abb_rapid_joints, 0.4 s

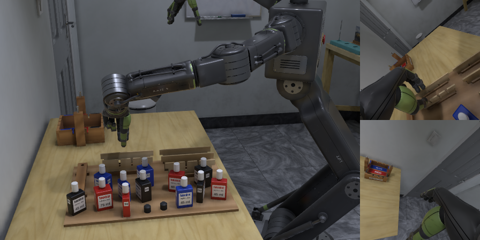R joints 116 10 -80 100 -100 100 -92, 424 52 386, 0 0 -100, 100 0 0, 96, tips 15 -12 123, 21 106 124, 4 106 125, -13 107 122, -28 104 102. L joints 71 78 -81 52 135 -80 -94, 421 566 123, 4 -6 -100, -50 86 -7, 18, tips 15 -29 124, 24 -62 126, 6 -63 125, -10 -40 67, -21 -39 60. Torso joints 428. Base. Camera -115 1509 611, 33 -87 -37, -93 -36 0
T_ROB_R: MoveAbsJ [115.9,9.9,-79.8,100.0,-99.5,99.9,-91.7], vmax, fine, tool0;
T_ROB_R: g_MoveTo 96.0;
T_ROB_R: Set_thumb [15.0,-12.0,123.1];
T_ROB_R: Set_index [21.1,105.7,124.2];
T_ROB_R: Set_middle [4.0,106.3,125.3];
T_ROB_R: Set_ring [-12.5,106.7,121.6];
T_ROB_R: Set_little [-28.1,104.4,102.2];
T_ROB_L: MoveAbsJ [70.9,78.0,-80.7,52.1,134.6,-79.7,-94.2], vmax, fine, tool0;
T_ROB_L: g_MoveTo 18.2;
T_ROB_L: Set_thumb [15.1,-29.3,124.4];
T_ROB_L: Set_index [23.9,-62.2,125.6];
T_ROB_L: Set_middle [5.8,-62.8,125.3];
T_ROB_L: Set_ring [-9.9,-39.9,66.7];
T_ROB_L: Set_little [-21.4,-39.0,59.7];
Set_torso [428.0];
Set_base [0.0,0.0,0.0];

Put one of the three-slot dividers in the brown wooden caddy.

T_ROB_R: Set_thumb [14.9,-12.0,123.1];
T_ROB_L: MoveAbsJ [66.1,75.9,-81.0,49.7,137.2,-77.5,-97.4], vmax, fine, tool0;
T_ROB_L: g_MoveTo 10.8;
T_ROB_L: Set_thumb [15.2,-31.5,124.1];
T_ROB_L: Set_index [23.7,-62.4,125.4];
T_ROB_L: Set_middle [6.8,-62.3,125.1];
T_ROB_L: Set_ring [-9.9,-39.5,66.0];
T_ROB_L: Set_little [-20.4,-39.0,59.7];
